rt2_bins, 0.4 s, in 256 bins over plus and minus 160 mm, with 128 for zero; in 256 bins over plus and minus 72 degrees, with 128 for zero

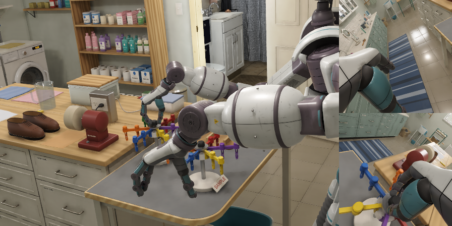R 788 -199 200, 0 2 -100, 98 19 0, 21, tips 22 36 154, 34 77 155, 9 78 155. L 423 601 335, 0 0 -100, -100 0 0, 119, tips 21 14 152, 30 -130 154, 6 -130 154. Base. Camera 3 1582 952, 34 -87 -35, -94 -33 -9

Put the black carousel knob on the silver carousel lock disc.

0 129 128 127 128 129 46 244 128 128 128 128 128 128 128 128 128 128 128 128 128 128 128 0 128 128 128 128 128 128 128 128 128 128 128 128
